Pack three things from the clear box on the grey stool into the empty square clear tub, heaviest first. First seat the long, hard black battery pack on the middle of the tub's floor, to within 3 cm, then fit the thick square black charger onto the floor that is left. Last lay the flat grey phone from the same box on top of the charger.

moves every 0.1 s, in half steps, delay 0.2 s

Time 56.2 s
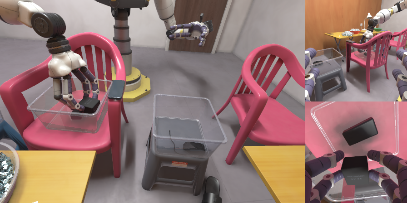C537 R425617399524596486536504593059t529458735i529542734m471545735r471455735e301486435 L562561525436507423423500564202t529617735i529383734m471383734r471617734e564593688

R499528496m500462488
R499550496
R499562494500500500500r500537488
R497562495m500461488
R499548494
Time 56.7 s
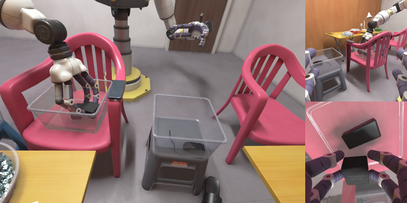C537 R425625398524596486536504593059t529458735i529542734m471545735r471455735e303487433 L562561525436507423423500564202t529617735i529383734m471383734r471617734e564593688

R497530497m500461487r500538488
R500516498m500460487e506498492
R498506500r500539487e505494495
hold
Rm500459487
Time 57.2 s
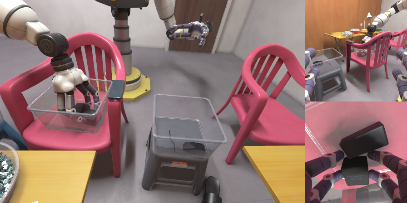C537 R425635397524596486536504593059t529458735i529542734m471545735r471455735e308489429 L562561525436506423423500564202t529617735i529383734m471383734r471617734e564593688

Rr500540487
Rm500459486
R500504500r500540486
R500506500m500458486r500541486
hold
R500506500
Rm500457486r500542486
hold
Rm500480495r500519495
Rm500510500r500490500
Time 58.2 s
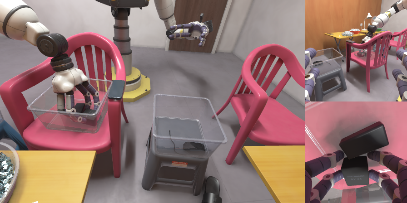C537 R424635397525596486536504593059t529458735i529542734m471545735r471455735e308488429 L562561525436507423423500564202t529617735i529383734m471383734r471617734e564593688

hold
Rm500511501r500488501
Rm500508500
Rm500501500r500499500
Rm500498500r500503500
Rm500496500r500504500
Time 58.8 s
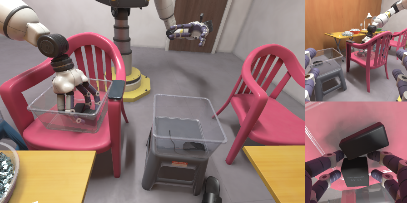C537 R424636397524596486536504593058t529458735i529542734m471555735r471443735e309489428 L562561525436507423423500564202t529617735i529383734m471383734r471617734e564593688

Rr500503500
hold
hold
R500484502
R501464504
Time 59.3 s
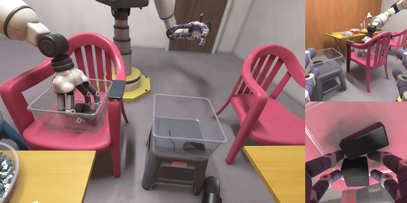C537 R424636397524596486536504593059t529458735i529542734m471553735r471447735e309489428 L562561525436507423423500564202t529617735i529383734m471383734r471617734e564593688

R501442504m500501500
R504430507r500499499
R504414509
R505398511m500501500
R504394509
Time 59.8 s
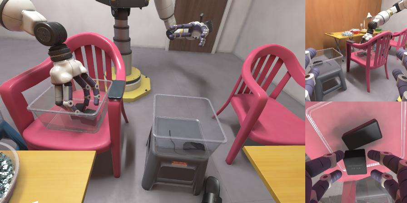C537 R425623398524596486536505593059t529458735i529542734m471553735r471447735e304487432 L562561525436506423423500564202t529617735i529383734m471383734r471617734e563593688

R504394509
R504390507
R503394505
R505392503502498501500e484500512
R506398501501494504500e495502503
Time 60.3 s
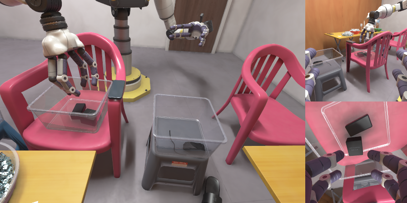C537 R425594401524596485536505593059t529458735i529542734m471554735r471446734e295483440 L562561525436506423423500564202t529617735i529383734m471383734r471617734e563593688

R517412494498484507500e517500484
R530430489495474512500e537496464
R536456485494468516500
R534472488492466516500
R533480490491466514500
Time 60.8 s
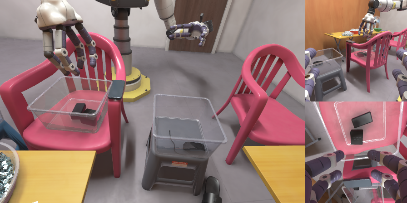C537 R429571399521597485523510597059t529458735i529542734m471554735r471446734e295483440 L562561525436507423423500564202t529617735i529383734m471383734r471617734e564593688

R532486488491468514500
R532490488491468514500
R530492489491468514500
R528492489491466513500
R528494489491466513500
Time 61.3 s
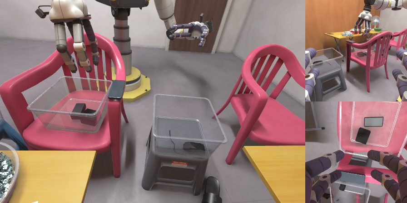C537 R437566396513598483490518598059t529458735i529542734m471554735r471446734e308482428 L562561525436507423423500564202t529617735i529383734m471383734r471617734e564593688

R527496491489468515500
R529498491489468515500
R526498490489468515500e543492473
R526498490491468513500e542492478
R529496491491468513500e538492478
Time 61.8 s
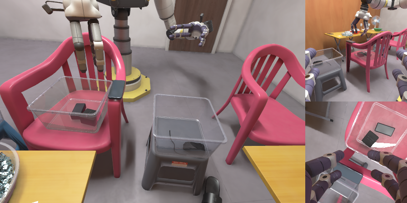C537 R444565393506597478457523588059t529458735i529542734m471554735r471446734e320481420 L562561525436507423423500564202t529617735i529383734m471383734r471617734e564593688

R525500492491468513500
R527500491491468513500
R527500491491468513500
R527500491491468513500
R526500490489468513500
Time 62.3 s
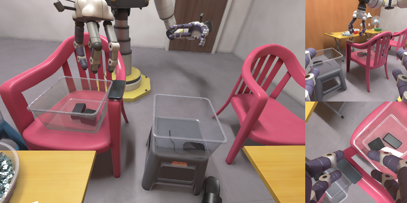C537 R451564390502596471430522568059t529458735i529542734m471554735r471446734e330480415 L562561525436507423423500564202t529617735i529383734m471383734r471617734e564593688

R526498490491468513500
R528500489491466513500
R527500491491468513500
R527500491489468513500e530492489
R529500491489468513500e528490489
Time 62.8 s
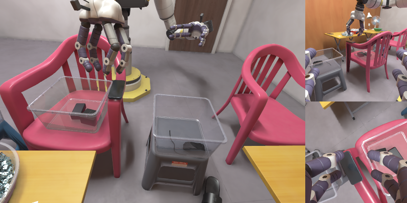C537 R458564387500593464410516541059t529458735i529542734m471554735r471446734e339479411 L562561525436507423423500564202t529617735i529383734m471383734r471617734e564593688

R528502489491468513500
R528508489493468512500
R526510490493470512500
R525518492492474510500
R519524493493480506500
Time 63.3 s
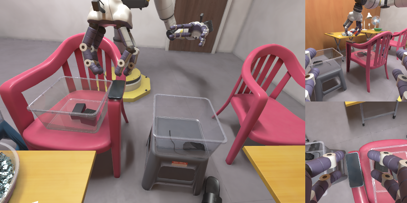C537 R466565384501590457401506511059t529458735i529542734m471554735r471446734e347478408 L562561525436507423423500564202t529617735i529383734m471383734r471617734e564594688

R511528495497488503500
R506526499498496500500
R502516500
hold
hold
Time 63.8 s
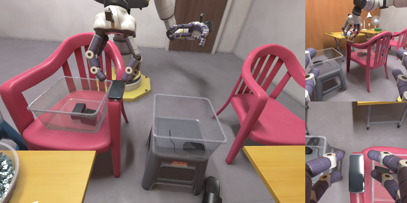C537 R469571383502588453400501499059t529458735i529542734m471554735r471446734e352480407 L562561525436507423423500564202t529617735i529383734m471383734r471617734e564594688

hold
R500516500t500498500i500502500m500495500r500506500
R500532500r500510500
R500546500m500495500r500505500
R500544500m500494500r500505500e504510499
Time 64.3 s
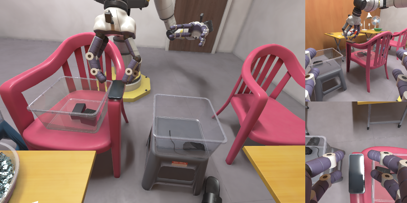C537 R469573383502588453400502499061t529457735i529543734m471552735r471448734e352480407 L562561525436507423423500564202t529617735i529383734m471383734r471617734e564594688

R500534500t500501500i500499500m500498500r500501500e502504500
R502520500t500504499i500495499m500495499r500506499
R500510502500498500500t500499500i500501500m500498500r500502500
Rt500499500m500498500
hold
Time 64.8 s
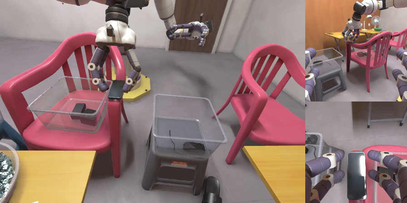C537 R470582382502588453400501499058t529458734i529541734m471545734r471456734e354483406 L562561525436507423423500564202t529617735i529383734m471383734r471617734e564593688

hold
Rt500505500i500496500m500495500r500504500
Ri500495500
Rt500505500m500495500r500504500
Rt500505500i500496500m500495500r500504500
Ri500496500m500495500r500504500
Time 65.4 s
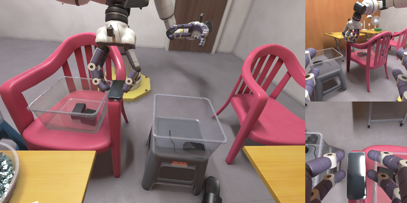C537 R470582383502588453400502498056t529460734i529541734m471541735r471459734e353483406 L562561525436507423423500564202t529617735i529383734m471383734r471617734e564593688

Ri500496500m500499500r500504500
Ri500498500m500496499
Rt500505498i500493498m500490497r500509497
Rt500509497i500488496m500484495r500514496
Rr500514496
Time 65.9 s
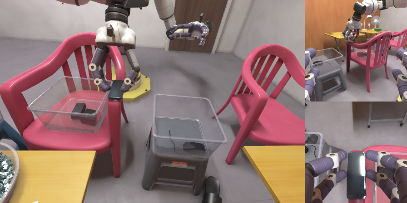C537 R470582383502588453400502498045t529465734i529536734m471539735r471462735e353483406 L562561525436507423423500564202t529617735i529383734m471383734r471617734e564593688

Rt500503499i500495498m500486496
Rt500492503i500509504m500498501r500503501
Rt500492503
Rm500497500r500504500
Rm500495499r500505499
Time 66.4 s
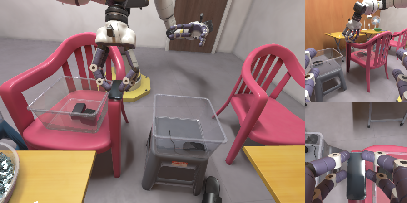C537 R470582383502588453400502498030t529471732i529527731m471537734r471462734e353483406 L562561525436507423423500564202t529617735i529383734m471383734r471617734e564593688

R500496498m500494499
R500488500r500506499
R500474500m500493499
R500460500r500507498
R502458500m500492498r500508498
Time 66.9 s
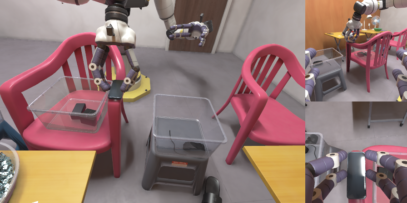C537 R469581383502588453400502498044t529466734i529535735m471538736r471462735e353483406 L562561525436507423423500564202t529617735i529383734m471383734r471617734e564593688

R502466500
R500480500m500491497r500509498
hold
Rm500490497r500510497
hold
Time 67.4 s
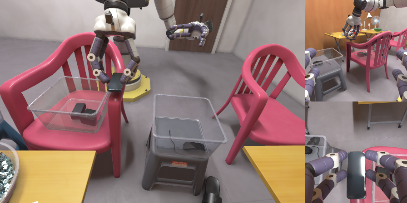C537 R470572383502588453400502498044t529466734i529535735m471537736r471462735e352480407 L562561525436506423423500564202t529617735i529383734m471383734r471617734e564593688

R500498500m500490497r500511497
R496488501500498500500m500489497
R490474502500494500500r500512497
R479470507500486500500m500488497r500512496
R467482510500478500500r500513496
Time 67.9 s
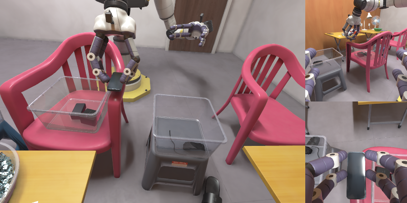C537 R469572383502588453400501498044t529466734i529535735m471537735r471463735e352480407 L562561525436507423423500564202t529617735i529383734m471383734r471617734e564593688

R455494511500472500500m500488496
R448498513502466500500m500487496r500513496
R446498515502464500500r500514496
R446498515502464500500m500486496
R448500513500466500500
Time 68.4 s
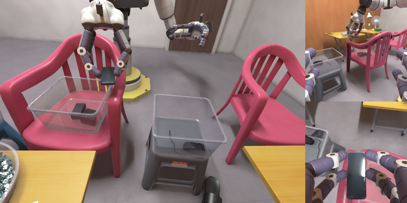C537 R461567385512588454403501476044t529465734i529535735m471537735r471463735e334480413 L562561525436507423423500564202t529617735i529383734m471383734r471617734e564593688

R448500513500466498500m500485496r500515496
R446500515501464498500r500515495
R448500515502464500500r500516495
R449502512502466500500m500484495
R448504513502466500500r500516495
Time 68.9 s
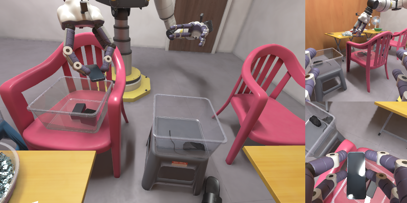C537 R447567390527588461417501445044t529465734i529535735m471537735r471463735e307483429 L562561525436507423423500564202t529617735i529383734m471383734r471617734e563593688

R446506513502466500500m500483495r500517495e433514570 Le500500500
R448510513502466500500
R447516511500464500500
R446526513500464500500m500482495r500518495
R457550510502474500500
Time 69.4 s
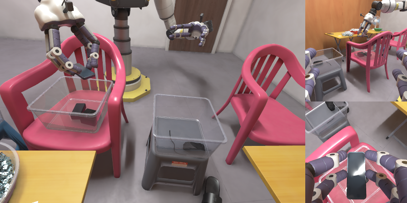C537 R434569394538588472439502421044t529465734i529535735m471537735r471463735e288485448 L562561525436507423423500564202t529617735i529383734m471383734r471617734e564593688

R472580505502484501500e489502515 Le500500502
R490600500500492502500m500481495r500519495e507500488
R504604499e518498471
R512598497m500480494r500520494e527498460
R516594496e535502457 Le502502500
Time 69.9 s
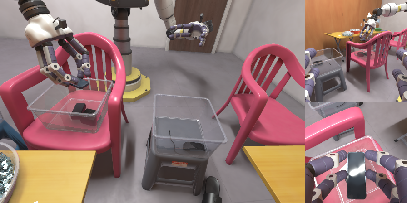C537 R425585396544588482458502409044t529465734i529535735m471537735r471463735e282486455 L562561525436507423423500564202t529617735i529383734m471383734r471617734e564593689

R516584496
R514566497m500479494r500521494
R508550498
R508534498
R504518499m500478494r500522493
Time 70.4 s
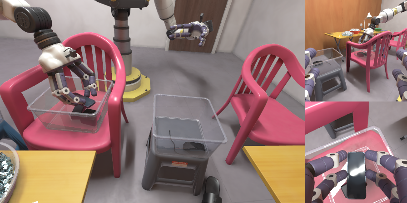C537 R429609395543588482458502409044t529465734i529535735m471537735r471463735e291486445 L562561525436507423423500564202t529617735i529383734m471383734r471617734e564593688

hold
hold
Rm500478493r500523493
Rm500477493
Rr500524493
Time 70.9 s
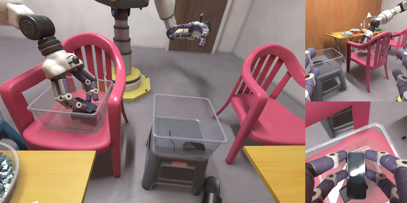C537 R430614395543588482458502409044t529465734i529535735m471537735r471463735e293486442 L562561525436507423423500564202t529617735i529383734m471383734r471617734e564593688

R502504500
R510516498501500504500m500476493
R514530497r500525492
R516540496503500503500m500476492
R512538497503500503500
R507526496m500475492
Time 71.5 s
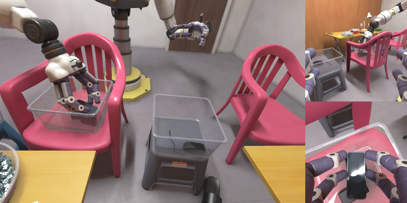C537 R432618394542589482458502409044t529465734i529535735m471537735r471463735e297486439 L562561525436507423423500564202t529617735i529383734m471383734r471617734e564593688

R502512500r500526492
hold
Rm500475492
Rm500474492r500527491
hold
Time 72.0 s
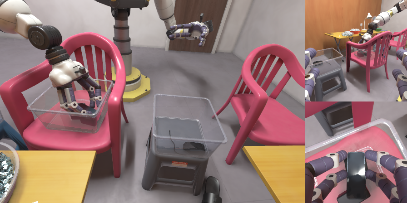C537 R433623394541590483458502409044t529465734i529535735m471536735r471463735e301487434 L562561525436507423423500564202t529617735i529383734m471383734r471617734e564593688

R500504500r500528491
R500506500
R500508500m500473492
hold
Rm500473492r500529490
hold
Rr500530490
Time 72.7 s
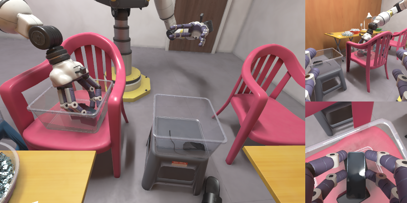C537 R433623393540590482458501409044t529465734i529535735m471536734r471463735e302487434 L562561525436507423423500564202t529617735i529383734m471383734r471617734e564593688

Rm500508500r500491500
hold
Rm500508499
Rm500511501r500492500
Rm500513502r500498500
Rm500514502r500501500
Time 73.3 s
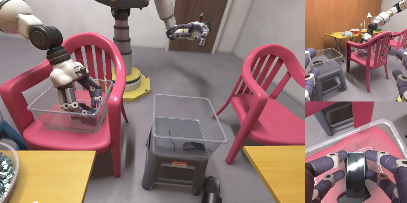C537 R433623394540590483458501409044t529465734i529535735m471539733r471455735e302487434 L562561525436507423423500564202t529617735i529383734m471383734r471617734e564593689

Rm500513502r500503500
Rm500501501r500502500
Rm500495500r500500499
Rr500499500
Rm500496500r500499500
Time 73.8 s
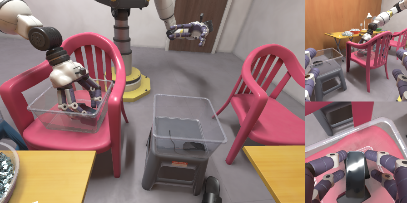C537 R433624393540590483458502409044t529465734i529535735m471552735r471454735e302487434 L562561525436507423423500564202t529617735i529383734m471383734r471617734e564593688

Rm500498500
hold
R498496500t500488500i500512500r500499500
R496484501t500486500i500514500m500502500r500497500
R495468503
R491450504r500498500
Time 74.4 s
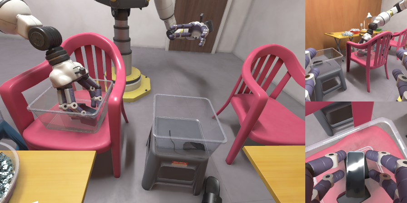C537 R433623394541590483458502409056t529459735i529540735m471547735r471453735e301487434 L562561525436507423423500564202t529617735i529383734m471383734r471617734e564593689

R487434505
R483416504e457496543 Le500498500
R483402504e455500550
R485392506e458502547
R487390505e465502541
